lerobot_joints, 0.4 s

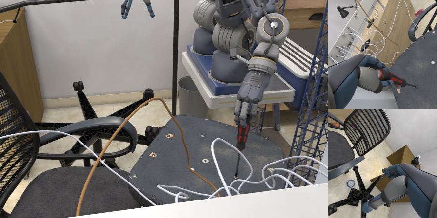R joints -18 -14 11 132 -28 32 50, 521 8 951, 0 0 -100, 100 0 0, 81, tips 13 -10 103, 18 89 104, 3 90 105, -11 90 102. L joints 33 22 -57 123 -95 -37 80, 338 581 850, 3 4 -100, -62 -79 -5, 21, tips 12 -20 104, 20 -52 105, 5 -55 105, -8 -36 47. Torso joints 359. Camera 651 1224 1289, -16 -84 -51, -98 18 1
{"right_j1.pos": -18.1, "right_j2.pos": -13.9, "right_j3.pos": 10.9, "right_j4.pos": 131.7, "right_j5.pos": -28.4, "right_j6.pos": 32.2, "right_j7.pos": 49.7, "right_grip.pos": 100, "right_thumb_x.pos": 12.5, "right_thumb_y.pos": -10.3, "right_thumb_z.pos": 103.3, "right_index_x.pos": 17.8, "right_index_y.pos": 89.0, "right_index_z.pos": 104.3, "right_middle_x.pos": 3.3, "right_middle_y.pos": 89.6, "right_middle_z.pos": 105.3, "right_ring_x.pos": -10.6, "right_ring_y.pos": 89.9, "right_ring_z.pos": 102.2, "left_j1.pos": 33.1, "left_j2.pos": 22.3, "left_j3.pos": -57.2, "left_j4.pos": 123.1, "left_j5.pos": -95.1, "left_j6.pos": -37.3, "left_j7.pos": 79.8, "left_grip.pos": 26, "left_thumb_x.pos": 12.4, "left_thumb_y.pos": -20.3, "left_thumb_z.pos": 104.2, "left_index_x.pos": 19.9, "left_index_y.pos": -52.2, "left_index_z.pos": 104.7, "left_middle_x.pos": 5.2, "left_middle_y.pos": -55.0, "left_middle_z.pos": 104.9, "left_ring_x.pos": -8.3, "left_ring_y.pos": -36.5, "left_ring_z.pos": 47.3, "t1.pos": 358.9}

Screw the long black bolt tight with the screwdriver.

{"right_j1.pos": -18.1, "right_j2.pos": -13.9, "right_j3.pos": 10.9, "right_j4.pos": 131.8, "right_j5.pos": -28.3, "right_j6.pos": 32.1, "right_j7.pos": 49.6, "right_grip.pos": 100, "right_thumb_x.pos": 12.5, "right_thumb_y.pos": -10.3, "right_thumb_z.pos": 103.3, "right_index_x.pos": 17.8, "right_index_y.pos": 89.0, "right_index_z.pos": 104.3, "right_middle_x.pos": 3.3, "right_middle_y.pos": 89.6, "right_middle_z.pos": 105.3, "right_ring_x.pos": -10.6, "right_ring_y.pos": 89.9, "right_ring_z.pos": 102.2, "left_j1.pos": 47.9, "left_j2.pos": 29.2, "left_j3.pos": -49.9, "left_j4.pos": 111.4, "left_j5.pos": -107.4, "left_j6.pos": -65.2, "left_j7.pos": 59.3, "left_grip.pos": 7, "left_thumb_x.pos": 13.4, "left_thumb_y.pos": -41.9, "left_thumb_z.pos": 97.3, "left_index_x.pos": 19.1, "left_index_y.pos": -48.2, "left_index_z.pos": 103.6, "left_middle_x.pos": 4.6, "left_middle_y.pos": -38.9, "left_middle_z.pos": 97.2, "left_ring_x.pos": -8.3, "left_ring_y.pos": -36.5, "left_ring_z.pos": 47.3, "t1.pos": 358.9}
